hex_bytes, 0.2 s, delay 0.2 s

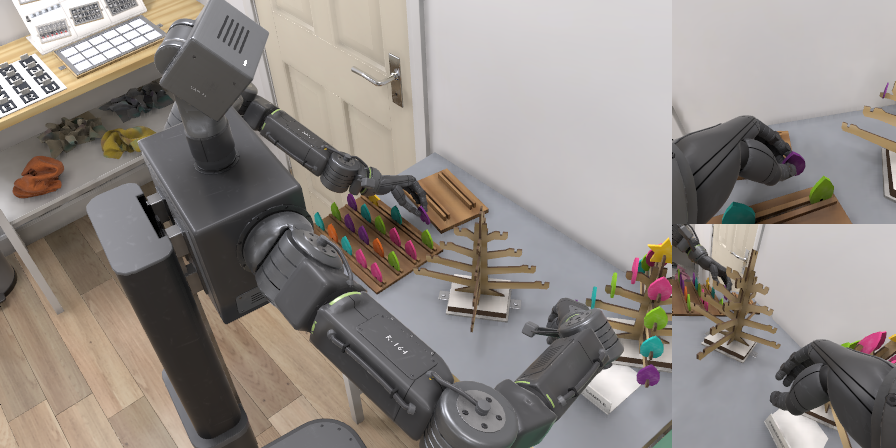R 244 997 731, -22 95 20, 38 -10 92, 14, tips 12 28 104, 18 55 105, 4 55 105, -10 61 102, -23 63 92. L 51 1058 1136, 49 75 -43, -76 13 -64, 2, tips 11 -32 105, 19 -46 105, 4 -48 106, -10 -61 102, -23 -63 92. Base. Camera 1139, -9 69 72, 99 13 0

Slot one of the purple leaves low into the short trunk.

800800800800800800D248008008008008008008008008008008008008008008008C169C8E37A9900977FFF8097DE7EC8008008007F080C7F4800800800800800800800800800
